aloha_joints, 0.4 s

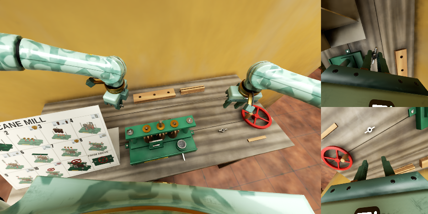R joints 72 56 -82 102 96 -91 74, 480 -302 145, 13 0 -99, 0 100 0, 40. L joints 102 37 -120 108 107 -87 -3, 443 213 160, 4 18 -98, 98 -18 1, 17. Torso joints 375. Base. Camera 125 4 621, 57 4 -82, 6 -100 0
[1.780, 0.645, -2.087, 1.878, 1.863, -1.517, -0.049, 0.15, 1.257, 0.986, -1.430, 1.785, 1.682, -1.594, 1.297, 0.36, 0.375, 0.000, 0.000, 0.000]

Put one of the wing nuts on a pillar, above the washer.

[1.920, 0.586, -2.088, 2.164, 1.962, -1.573, 0.215, 0.00, 1.258, 0.986, -1.429, 1.786, 1.682, -1.594, 1.297, 0.36, 0.375, 0.000, 0.000, 0.000]
